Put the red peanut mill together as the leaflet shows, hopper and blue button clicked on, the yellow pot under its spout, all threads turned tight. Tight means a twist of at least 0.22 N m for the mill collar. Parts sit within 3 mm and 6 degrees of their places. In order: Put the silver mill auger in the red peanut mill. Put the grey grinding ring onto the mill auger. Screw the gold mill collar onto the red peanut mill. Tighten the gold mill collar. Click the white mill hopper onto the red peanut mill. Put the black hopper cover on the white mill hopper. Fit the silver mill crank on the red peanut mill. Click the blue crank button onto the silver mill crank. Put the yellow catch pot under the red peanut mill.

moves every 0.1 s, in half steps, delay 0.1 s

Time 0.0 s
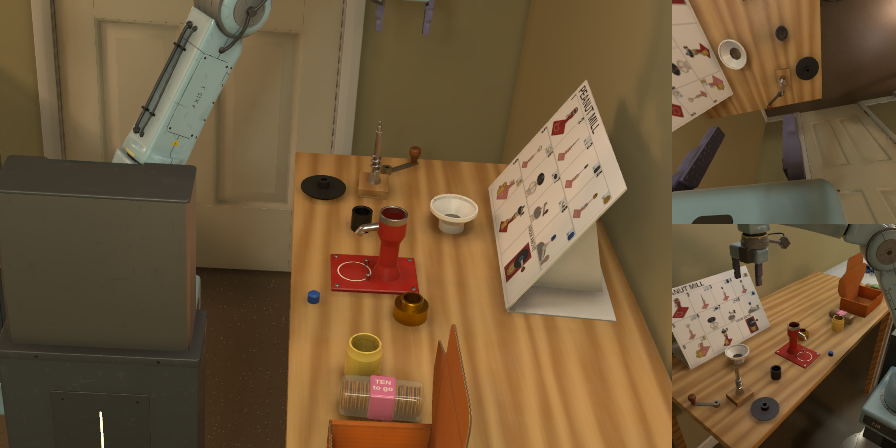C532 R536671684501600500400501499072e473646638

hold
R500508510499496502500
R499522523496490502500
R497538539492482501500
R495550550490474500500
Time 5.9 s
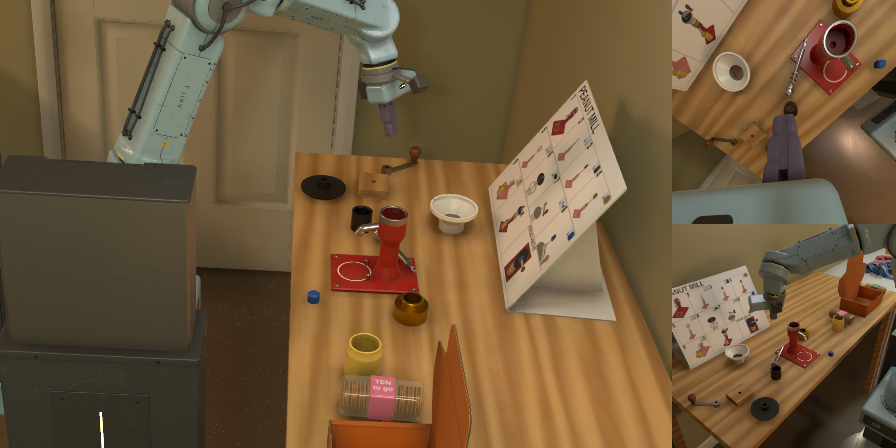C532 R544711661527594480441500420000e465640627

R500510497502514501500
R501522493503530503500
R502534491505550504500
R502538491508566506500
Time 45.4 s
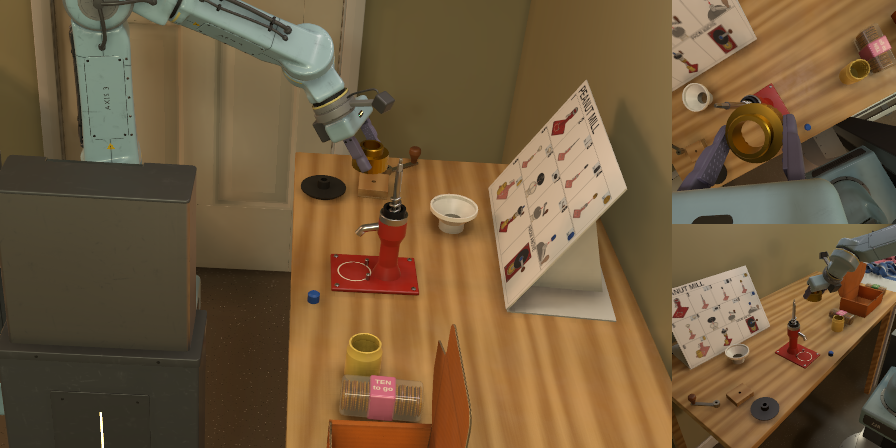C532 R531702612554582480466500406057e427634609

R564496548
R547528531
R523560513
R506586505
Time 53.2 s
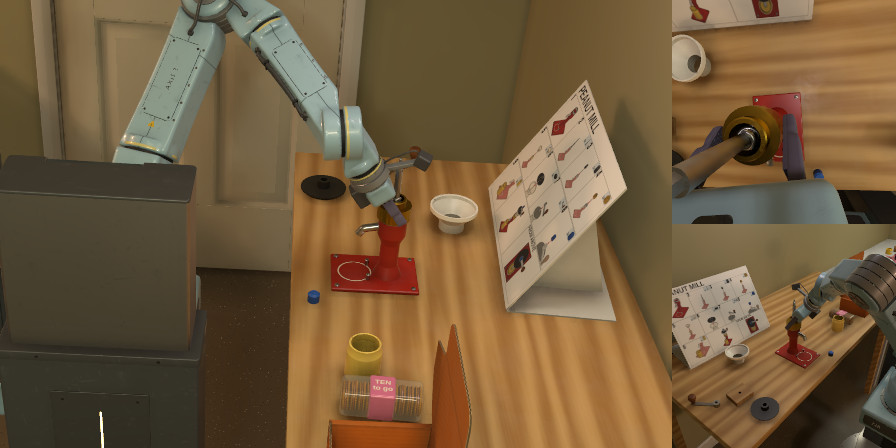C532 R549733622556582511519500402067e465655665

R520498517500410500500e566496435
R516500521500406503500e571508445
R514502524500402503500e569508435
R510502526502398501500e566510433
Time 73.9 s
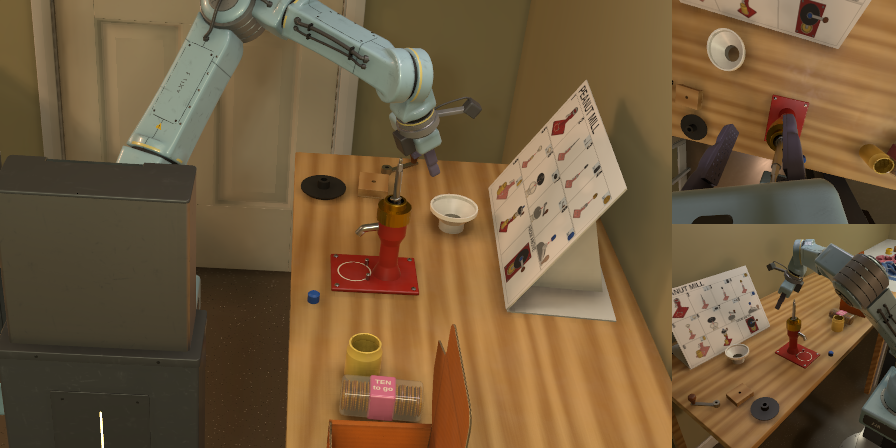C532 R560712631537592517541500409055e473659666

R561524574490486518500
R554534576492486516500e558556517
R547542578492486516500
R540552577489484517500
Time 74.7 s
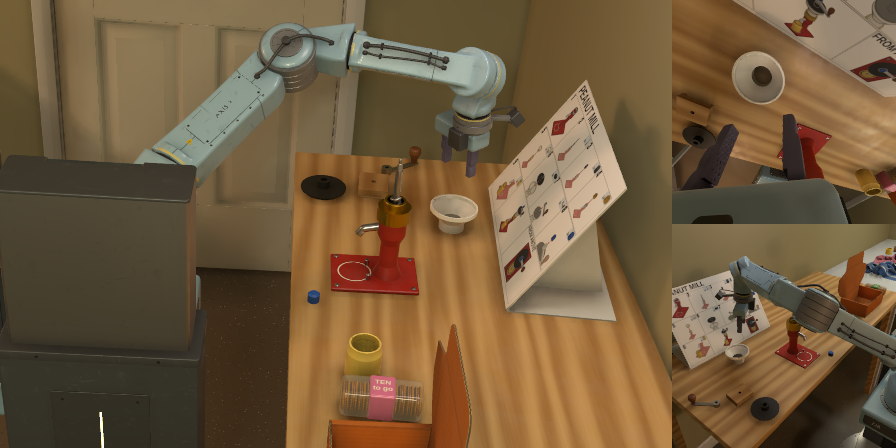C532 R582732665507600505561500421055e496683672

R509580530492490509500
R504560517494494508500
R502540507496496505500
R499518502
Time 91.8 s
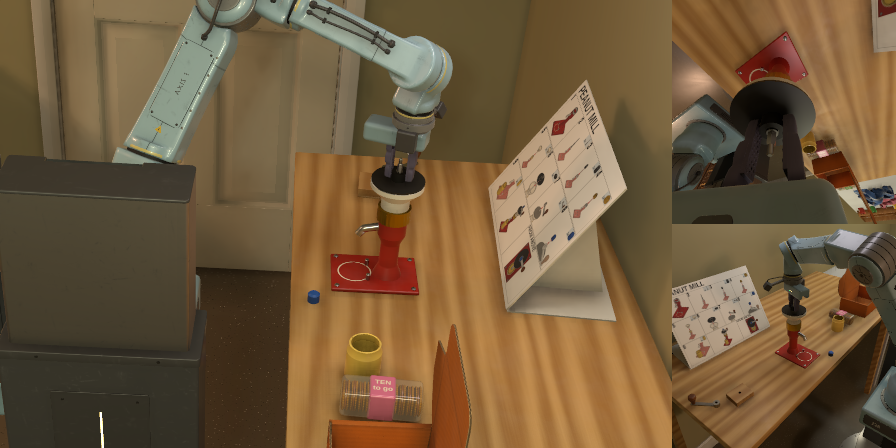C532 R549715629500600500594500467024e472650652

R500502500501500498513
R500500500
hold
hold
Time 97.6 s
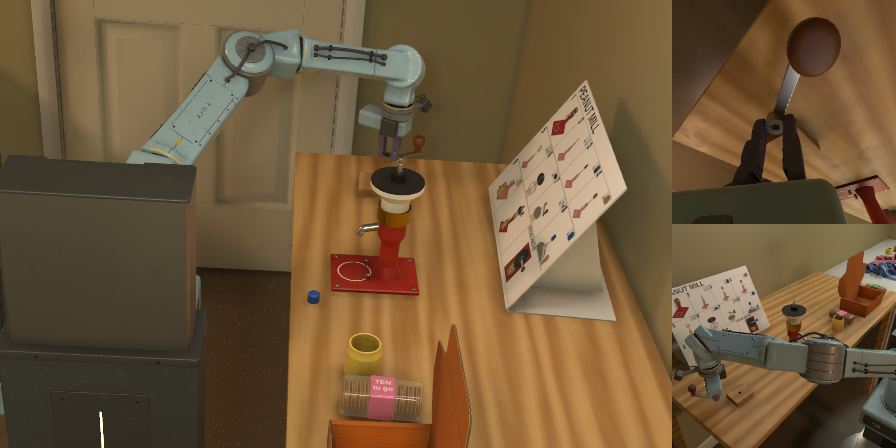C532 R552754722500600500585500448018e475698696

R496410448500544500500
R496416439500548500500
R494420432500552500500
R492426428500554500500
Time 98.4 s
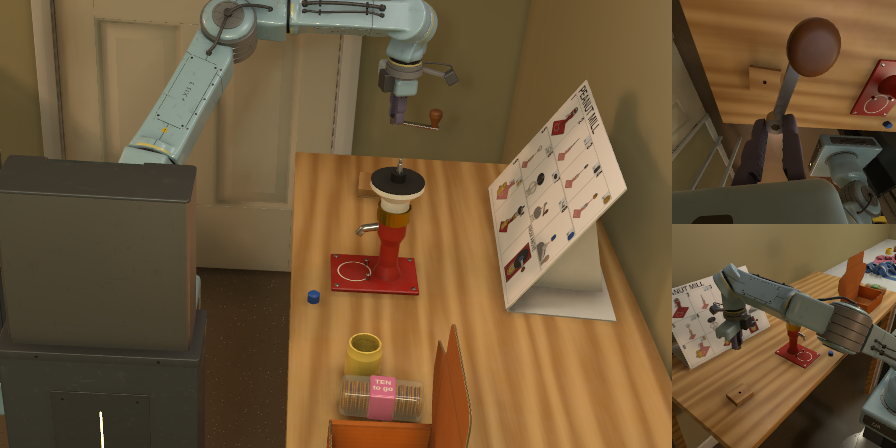C532 R549720693500600501524501403018e469678687

R492442413500558500500
R494448412499558502500
R491448410499558502500
R491450410500558500500
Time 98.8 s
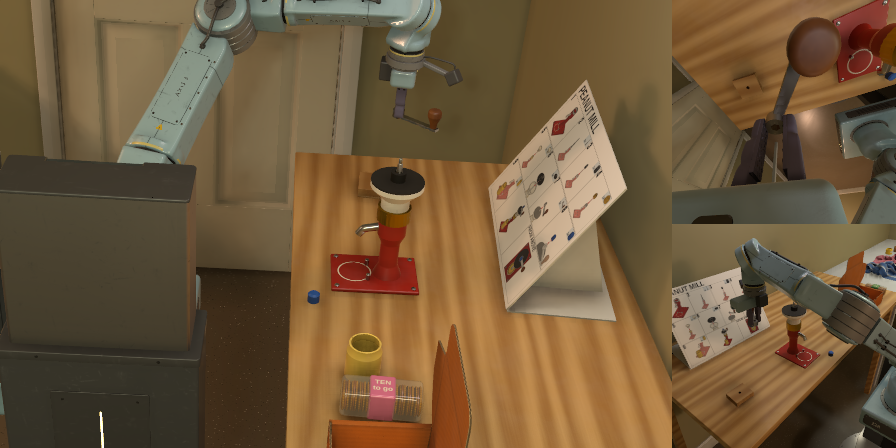C532 R547709676500600500486500401018e468672683

R491456407500556500500
R492460406498554499500
R494466404498552499500
R492474403499550502500
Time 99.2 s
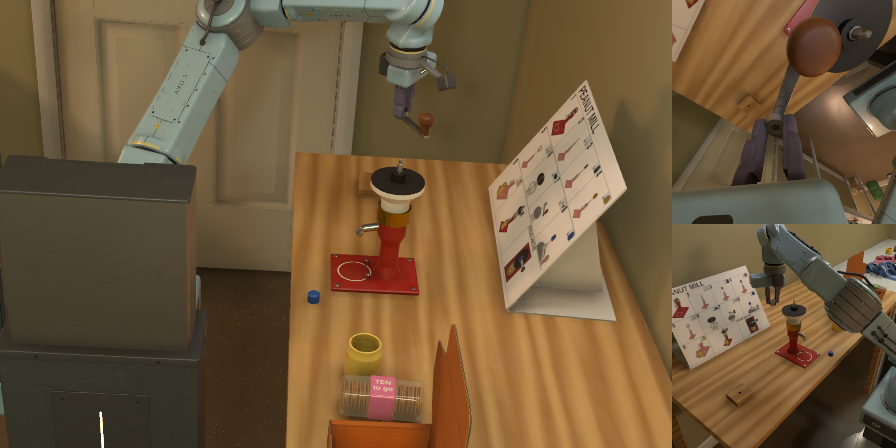C532 R545698653501600501441501419018e470668678

R493486401499546502500
R493504414500538500500
R496524429500530500500
R497532456500522500500e531532513
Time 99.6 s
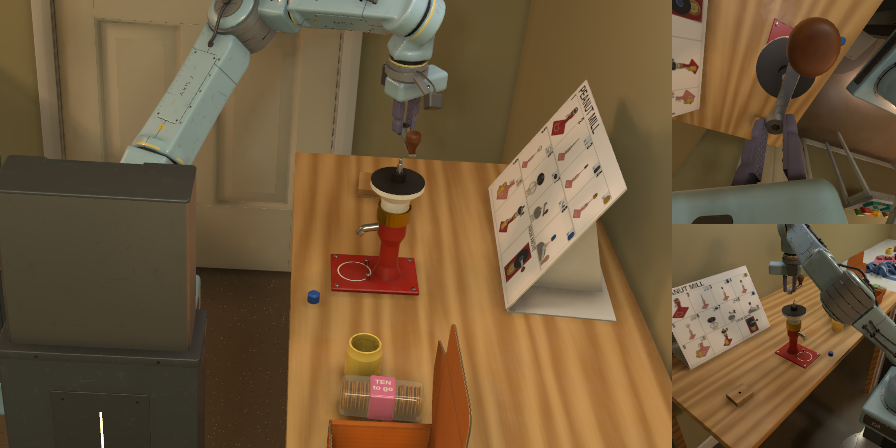C532 R544697633500600501418501442018e476667674

R498530483498514499500e528542523
R500518497497506500500e516528516
Re506510505
hold
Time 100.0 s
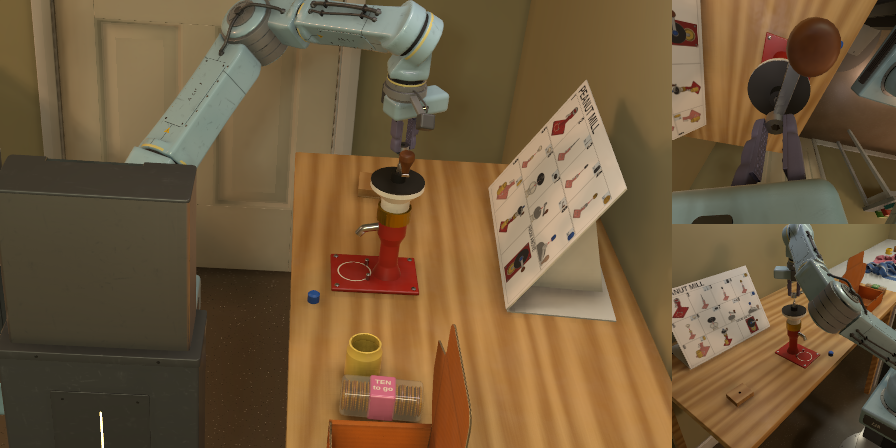C532 R544702629500600500414500450018e481674677

hold
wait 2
R500512500500498500500
R498524499
R498530499
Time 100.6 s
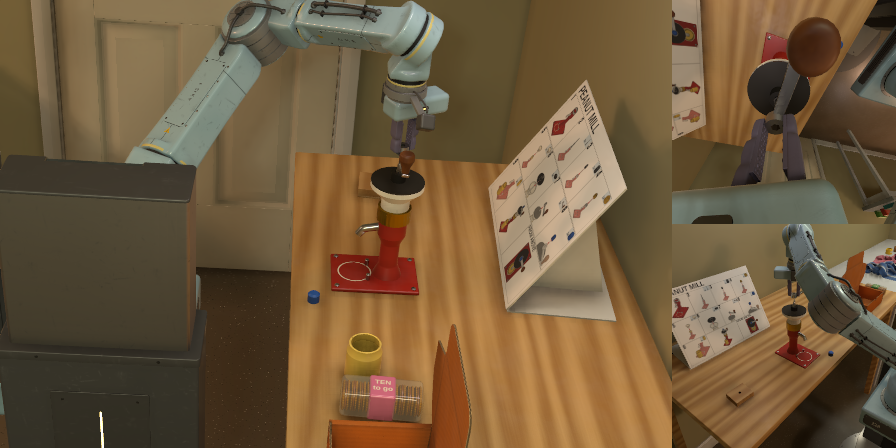C532 R544703629500600500414500449018e481674677

R500530500
R500526500
R502528501
R502528501
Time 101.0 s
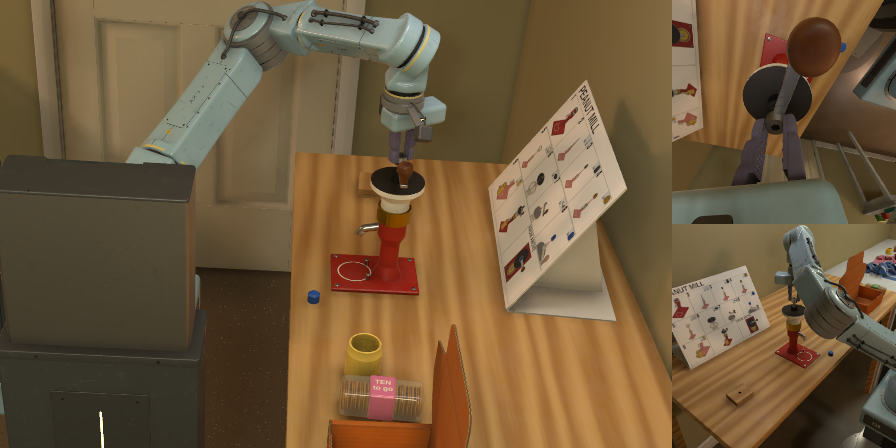C532 R543707629501600500414501449018e482677679

hold
hold
hold
R500500500500498500515
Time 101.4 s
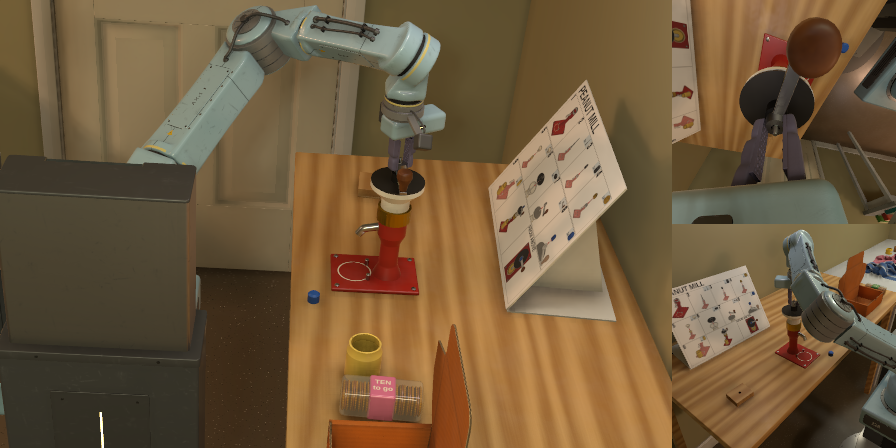C532 R544710629500600500414500449018e483679680

R500498500
R500498500500500500500
hold
hold
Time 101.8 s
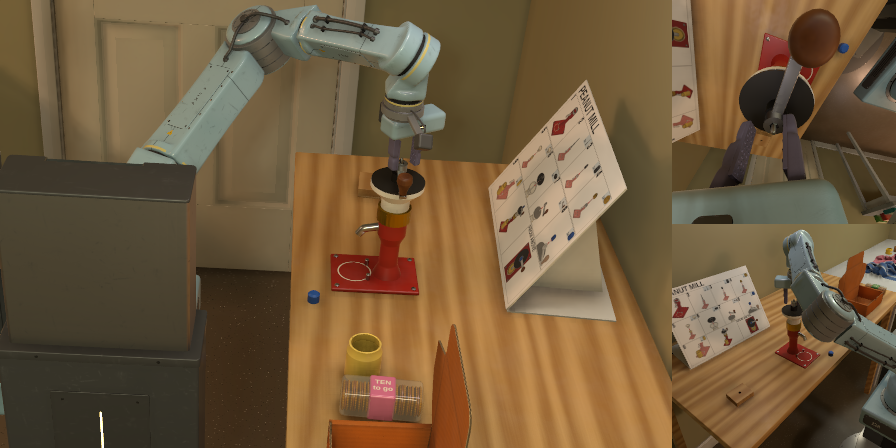C532 R544710629500600500414500448033e483679680

hold
hold
R497486497
R491472495500496500500
R479458488500490500500
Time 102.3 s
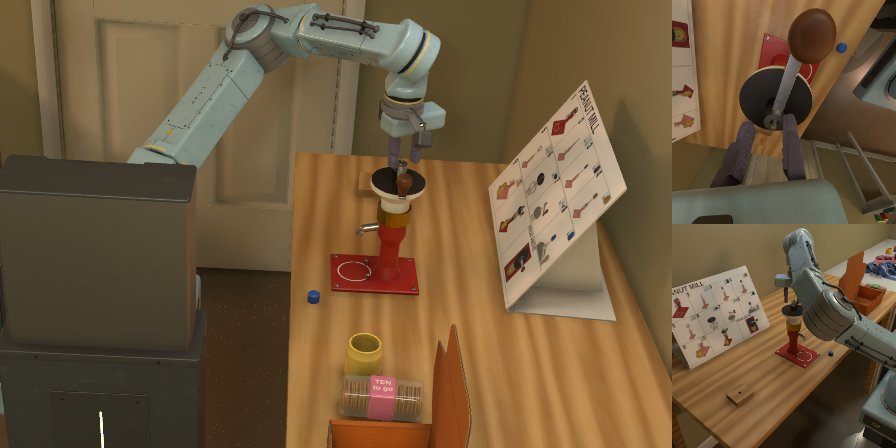C532 R543708628500600500414500448033e483678679

R465456476500482500500
R447474461500474500500
R431500451500468500500
R430528453500466500500
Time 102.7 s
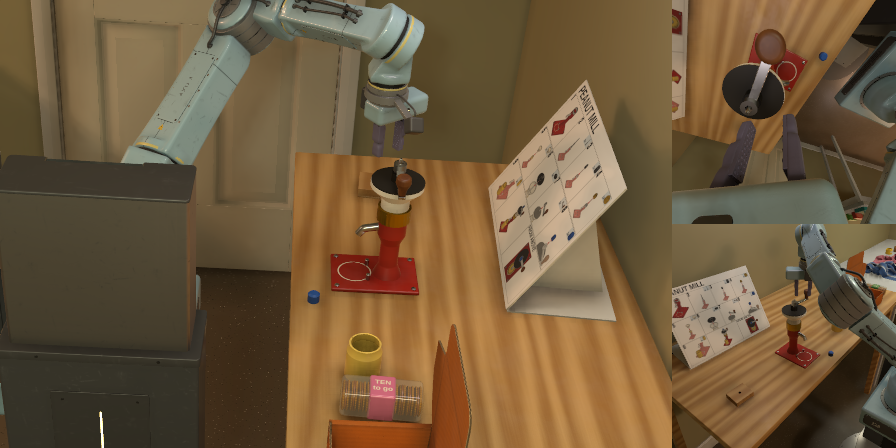C532 R534702622500600500424500435033e475669676

R439546458500466500500
R448560465499464502500
R456566469500464500500
R465570474500464500500
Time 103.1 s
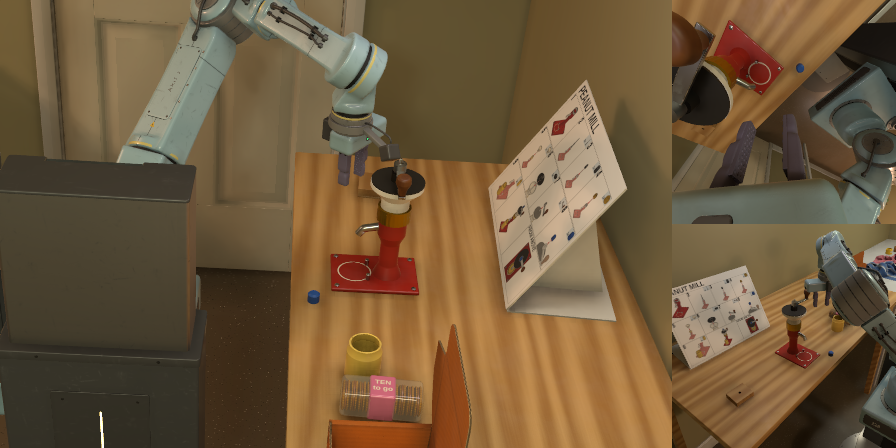C532 R522711614500600500441500419033e468664675

R469574477500464500500
R476578482500464500500
R481582485500464500500e513498490
R486588489500466500500e520500488
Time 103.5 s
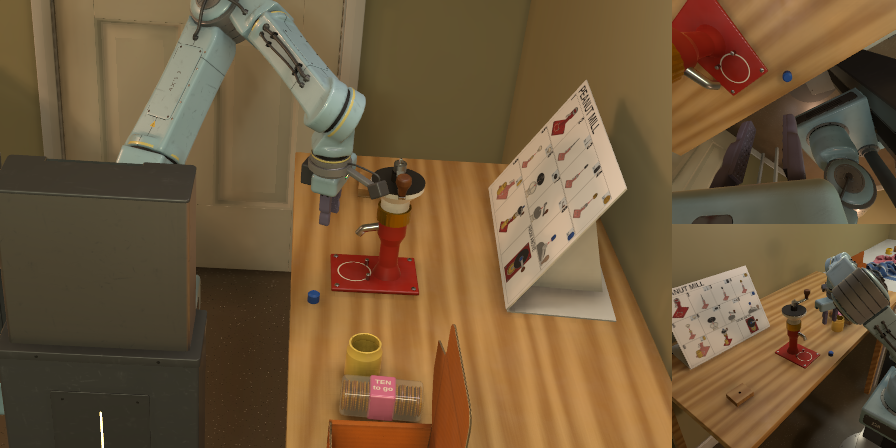C532 R515729609500600501469501405033e468664674

R488590490500466500500
R491592492499468502500
R497588495500472500500
R498566499500480500500
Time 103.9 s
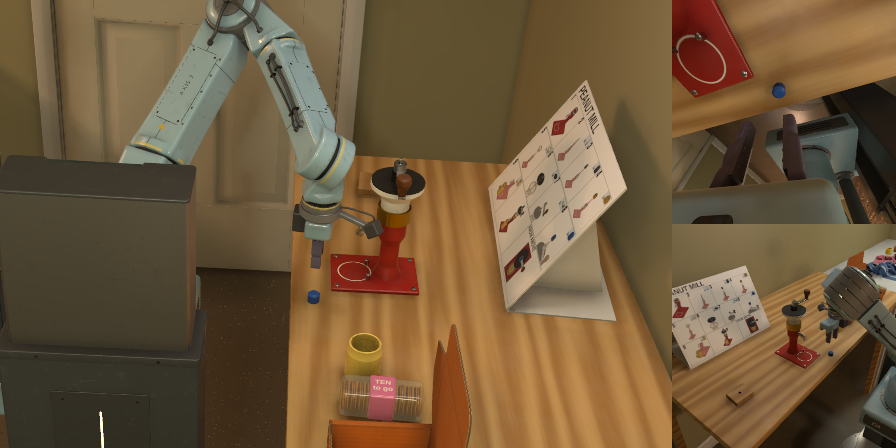C532 R513749607499600500493500400033e475665672

R498540499500488500500
R500518500
hold
hold
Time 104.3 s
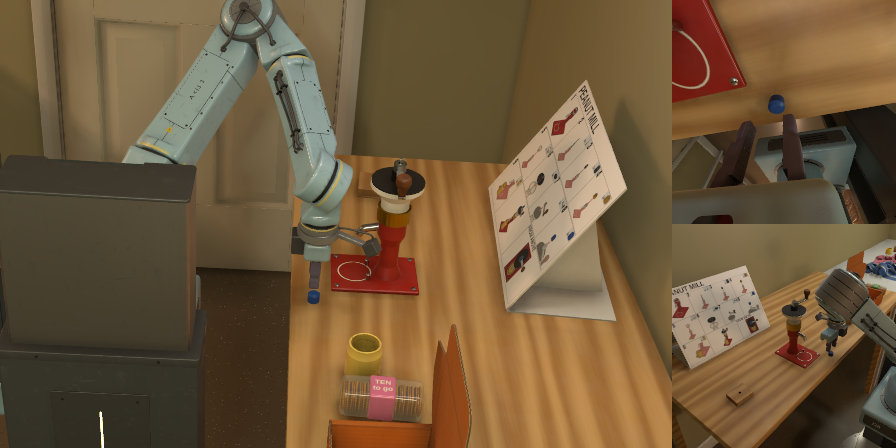C532 R513757607500600500501500400033e481668671

hold
hold
R501512498
R504526495
R504536495
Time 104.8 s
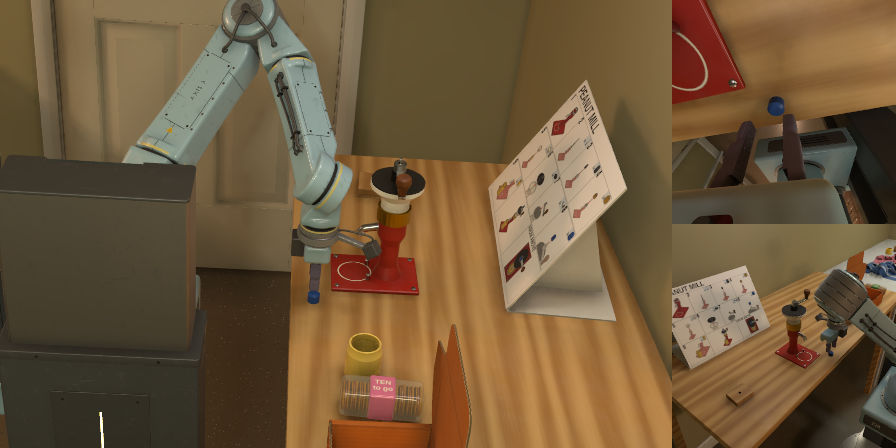C532 R513758607500600500501500400033e481668671

R501538498
R500528503
R501514506
hold
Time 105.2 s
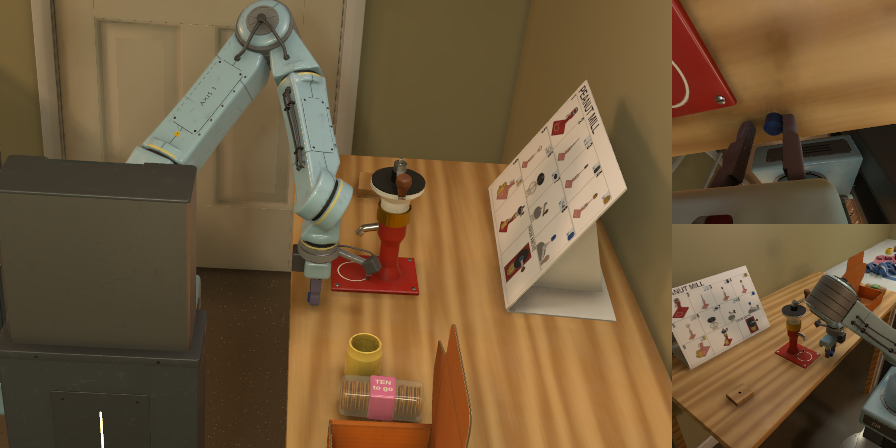C532 R513766606500600500500500400033e487673671

hold
R500500500500500500467
hold
hold
hold
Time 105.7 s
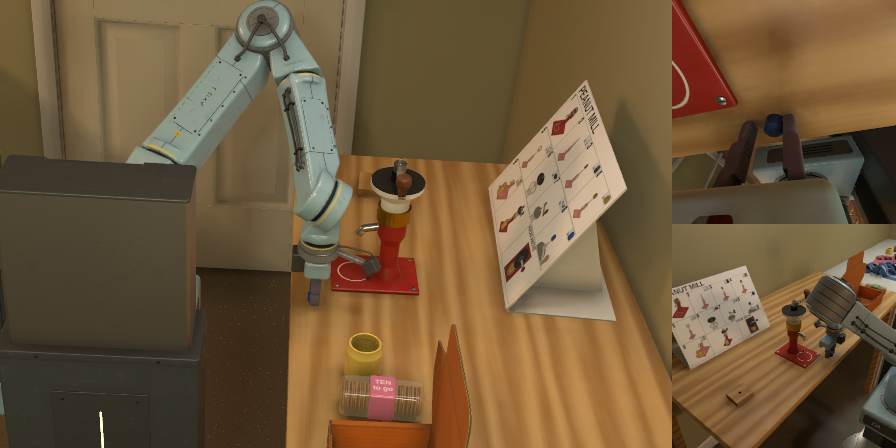C532 R513766607500600500500500400027e487673671

hold
hold
hold
hold
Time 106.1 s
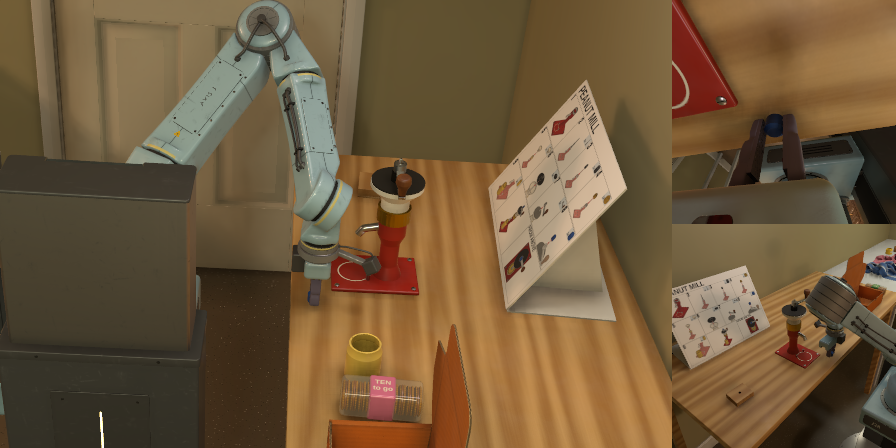C532 R513766607500600500500500400020e487673671

R501482498
R505460497
R515434489
R525416482
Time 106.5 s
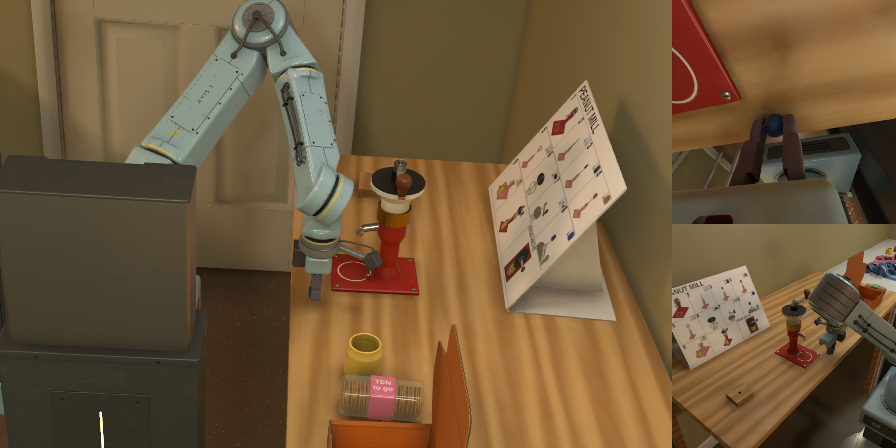C532 R514762606500600501500501400020e484670671

R531406479
R535404477
R539402475
R540404476
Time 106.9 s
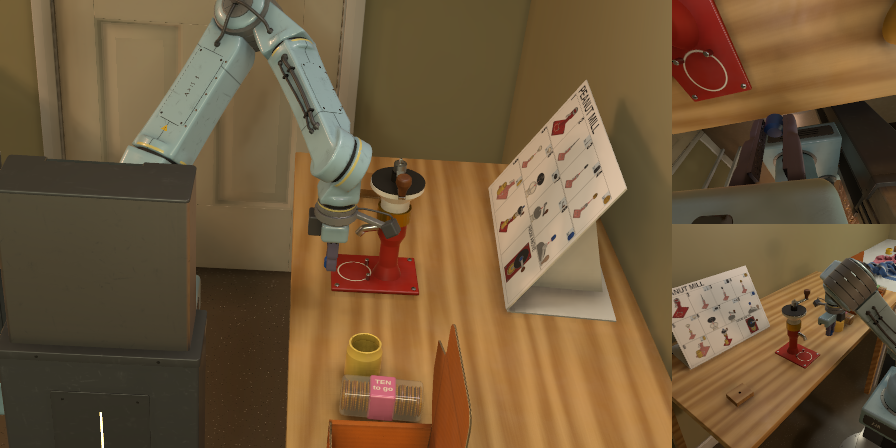C532 R520742602500600500501500400020e478662665

R542406478
R543406479
R545406483
R547404487
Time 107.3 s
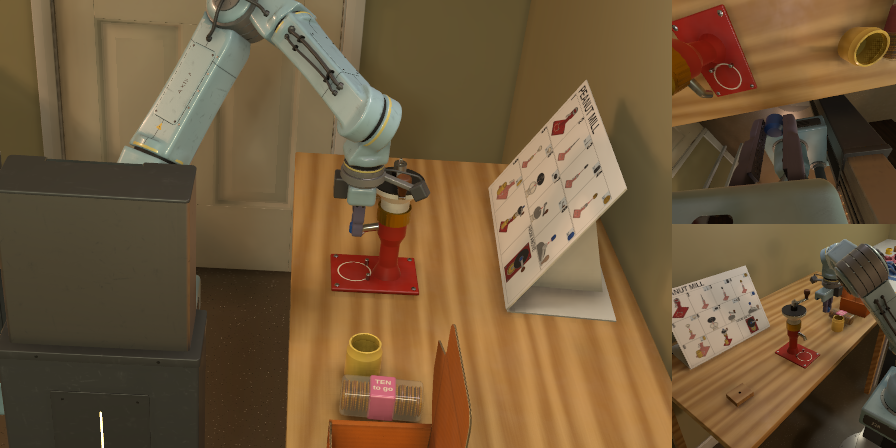C532 R529721597500600500501500400020e476655657

R549406494
R551408501
R553412515
R550424531
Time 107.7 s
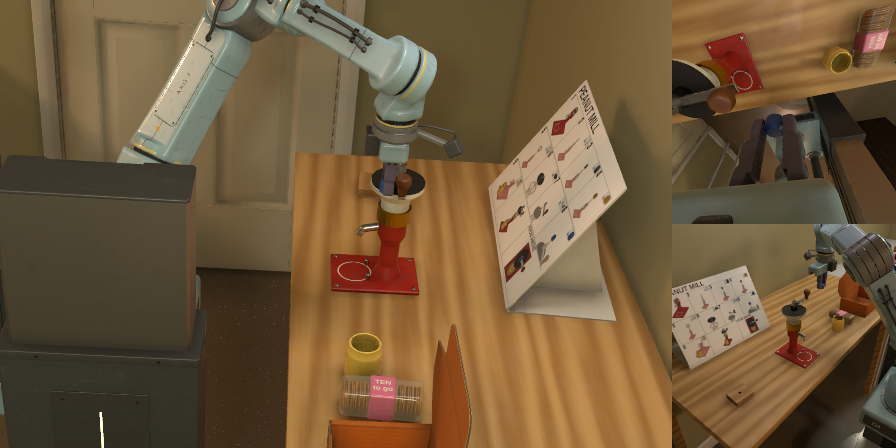C532 R539700595500600500500500400020e478652649

R541448554
R527478574
R513510591
R500534594
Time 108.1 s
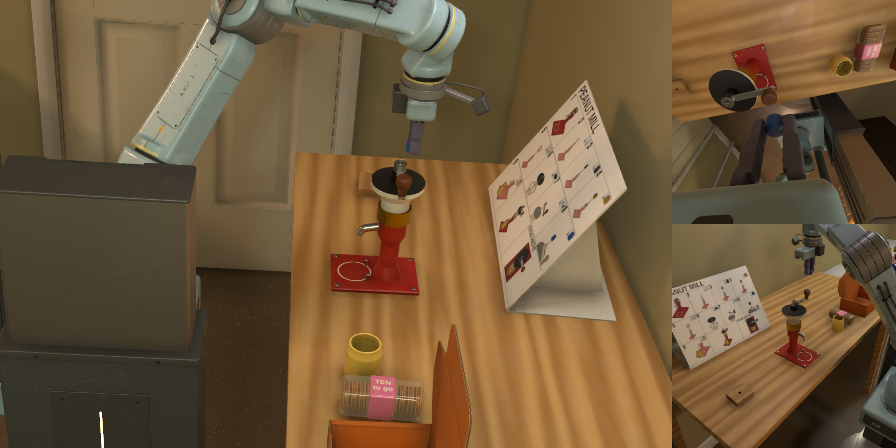C532 R547688606500600500500500400020e479652648

R491552586
R487558572
R490546549
R494532526
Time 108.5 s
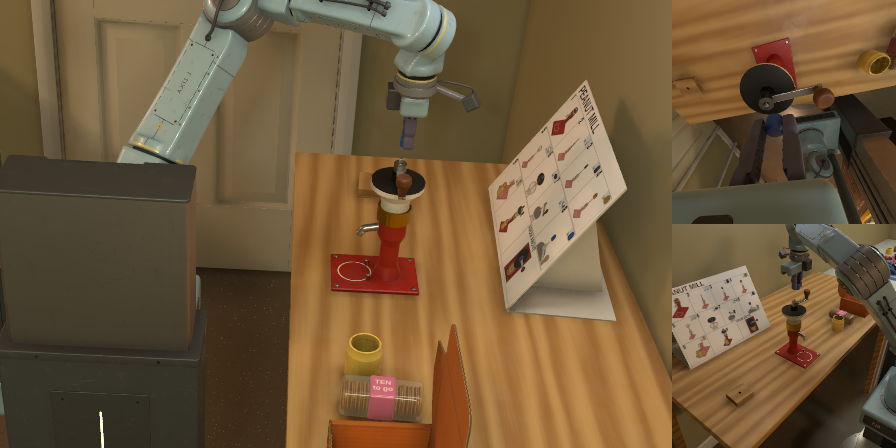C532 R546698624500600500500500400020e474657661

R497518510
hold
hold
hold
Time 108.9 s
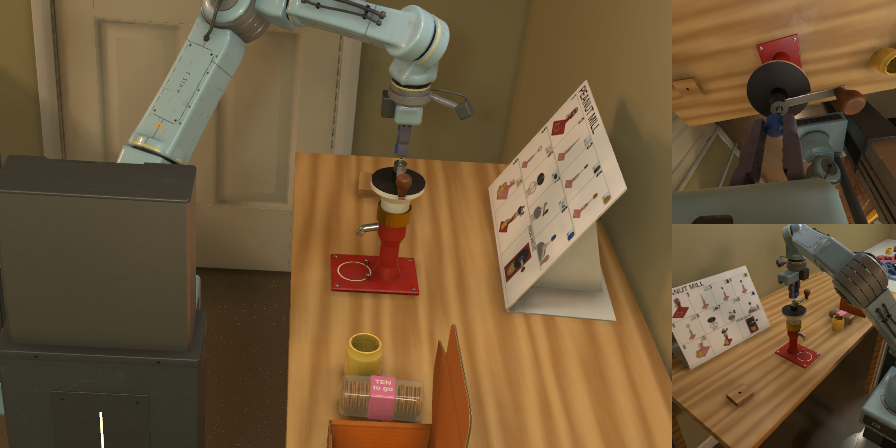C532 R545703628500600500500500400020e473659665

hold
R501502498
R504504495
R502508494
R501510496
R500512500
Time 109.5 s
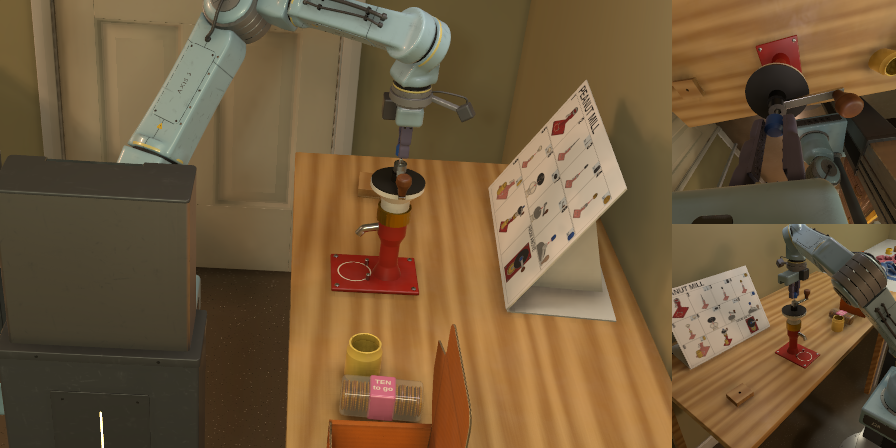C532 R546704627500600500500500400020e474659665

R500512500
R499512502
R500510503
R500510503
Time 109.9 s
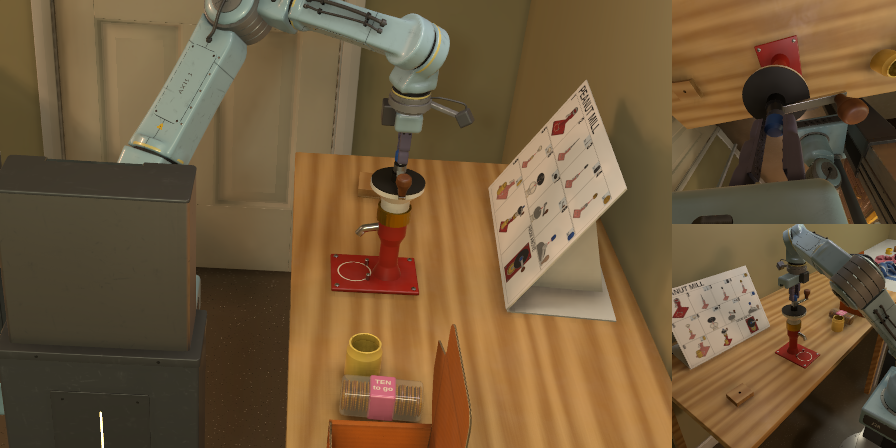C532 R546706627500600500500500400020e475660666

R500512503
R502512501
R502516501
R502522501
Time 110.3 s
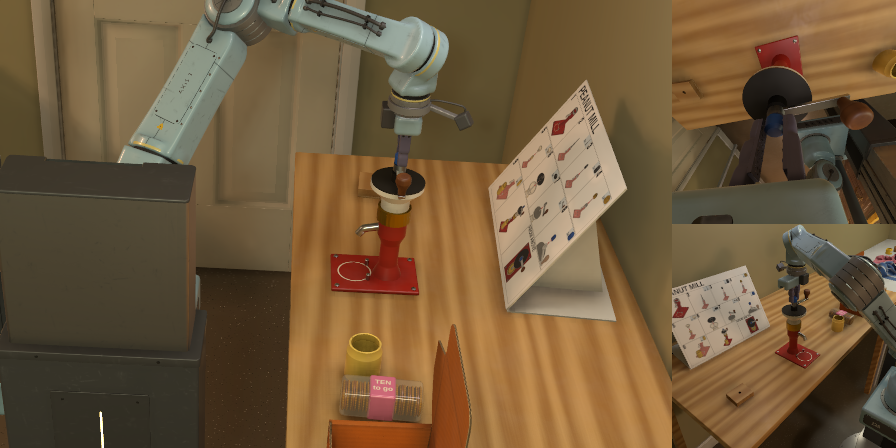C532 R546707627500600501500501400020e475661667

R502526501
R502530501
R500534503
R502500501500500500500
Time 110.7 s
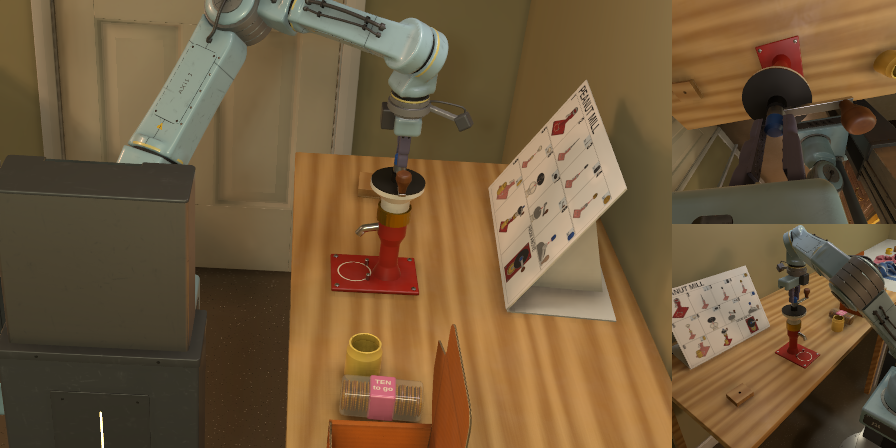C532 R546708627500600501500501400020e475661667

R502498501499500502500
hold
hold
hold
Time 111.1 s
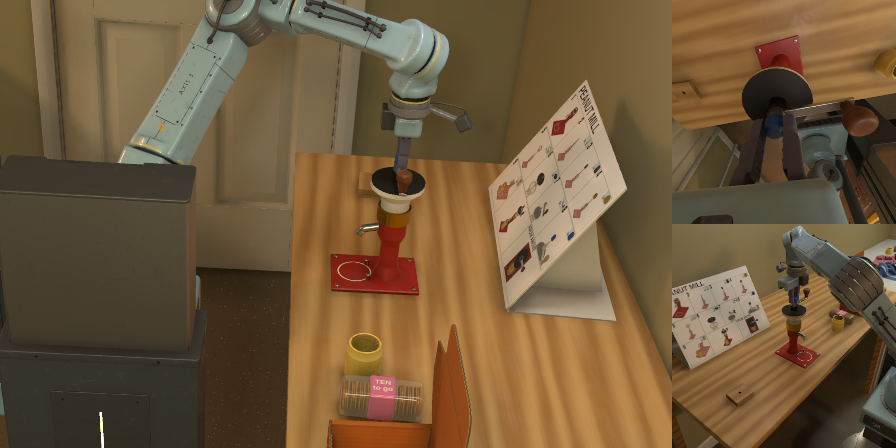C532 R546708628500600501500501400020e475661667

hold
R500498503498498499500
hold
hold
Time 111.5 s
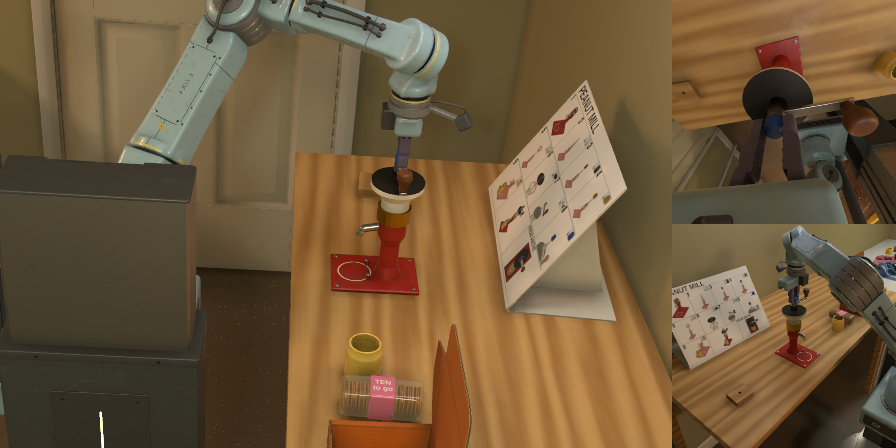C532 R546708628500600500501500400020e475661667

R500498503
hold
hold
hold
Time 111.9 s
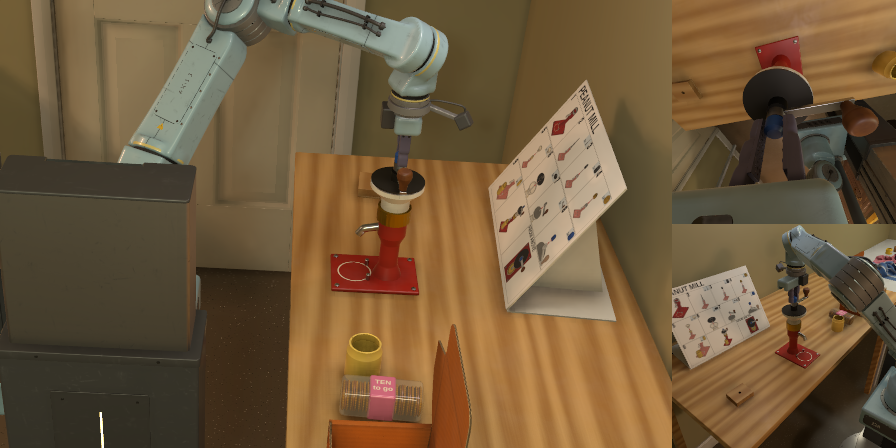C532 R546708628500600500501500400020e474661667

R499500502500500500512
hold
R502502501
hold
R500500500
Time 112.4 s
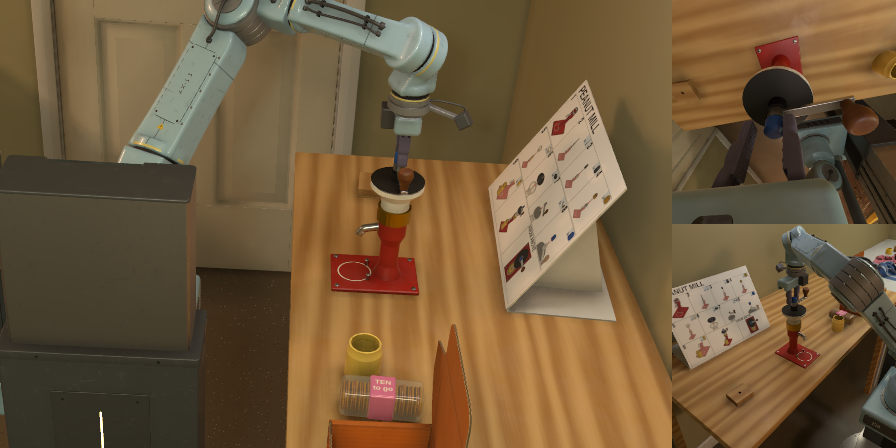C532 R546708628500600500501500400032e474661668

hold
R498500499
R500500497
hold
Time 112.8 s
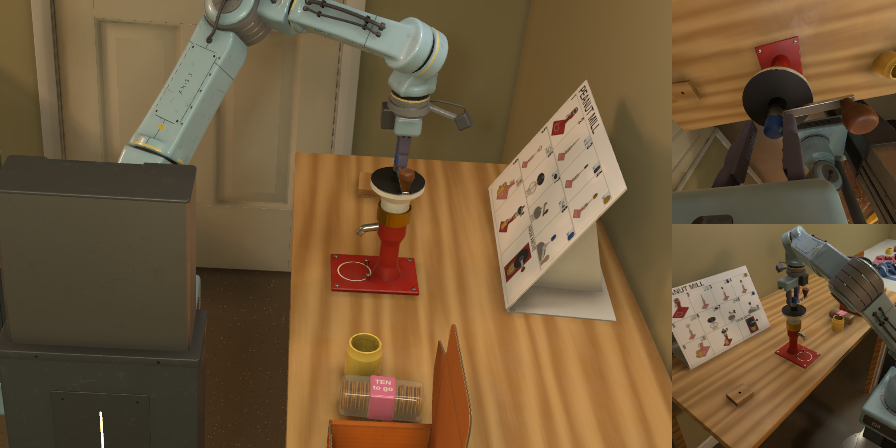C532 R546708628500600500501500400032e474661667

R501500496
hold
R500500497
R500500497
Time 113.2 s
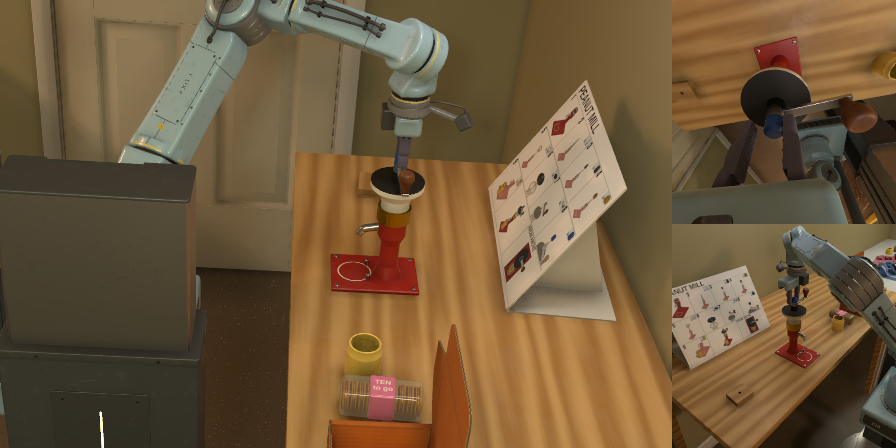C532 R546708627500600500501500400032e475661667

hold
hold
hold
R501482498
